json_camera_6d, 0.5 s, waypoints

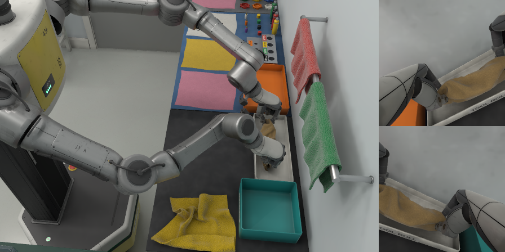R 273 120 1190, 8 57 82, 97 15 -20, 0, tips 17 38 134, 18 53 134, 7 49 68, -11 46 61. L 290 -12 1300, 5 72 70, -100 0 7, 0, tips 17 -41 134, 18 -58 134, 7 -49 67, -11 -47 60. Base. Camera 1036, 0 -64 -77
{"right": {"position": [0.273, 0.120, 1.190], "rotation": [0.237, -0.809, 0.538, 0.968, 0.153, -0.197], "gripper": 0.000, "thumb": [0.017, 0.038, 0.134], "index": [0.018, 0.053, 0.134], "middle": [0.007, 0.049, 0.068], "ring": [-0.011, 0.046, 0.061]}, "left": {"position": [0.290, -0.012, 1.300], "rotation": [-0.044, 0.697, -0.716, -0.998, 0.004, 0.065], "gripper": 0.000, "thumb": [0.017, -0.041, 0.134], "index": [0.018, -0.058, 0.134], "middle": [0.007, -0.049, 0.067], "ring": [-0.011, -0.047, 0.060]}, "base": [0.000, 0.000, 0.000]}

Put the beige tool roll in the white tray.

{"right": {"position": [0.281, 0.127, 1.198], "rotation": [0.238, -0.809, 0.538, 0.968, 0.153, -0.199], "gripper": 0.000, "thumb": [0.020, 0.066, 0.122], "index": [0.023, 0.030, 0.122], "middle": [0.007, 0.049, 0.068], "ring": [-0.011, 0.046, 0.061]}, "left": {"position": [0.300, -0.005, 1.307], "rotation": [-0.043, 0.697, -0.716, -0.998, 0.005, 0.065], "gripper": 0.000, "thumb": [0.020, -0.067, 0.122], "index": [0.023, -0.034, 0.122], "middle": [0.007, -0.048, 0.068], "ring": [-0.011, -0.046, 0.060]}, "base": [0.000, 0.000, 0.000]}
